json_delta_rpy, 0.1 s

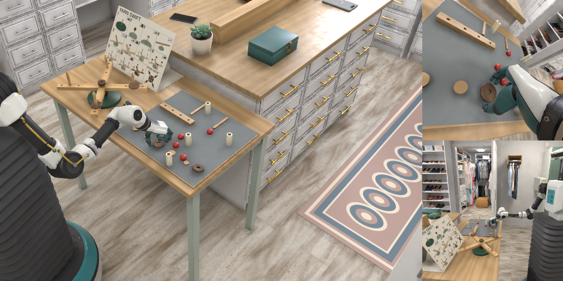R 462 -443 833, 0 0 -100, 82 -57 0, 57, tips 15 11 124, 24 84 126, 6 82 125, -10 40 66, -21 39 60. Base. Camera -628 -1217 2088, 66 32 -69, 45 -89 2

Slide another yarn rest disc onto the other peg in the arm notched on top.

{"arm": {"position": {"x": -0.1, "y": 0.2, "z": -1.4}, "grip": 0.52, "thumb": {"thumb_x": 0.0, "thumb_y": 1.6, "thumb_z": 0.0}, "index": {"index_x": 0.0, "index_y": -1.6, "index_z": 0.0}, "middle": {"middle_x": 0.0, "middle_y": -2.0, "middle_z": 0.0}}}
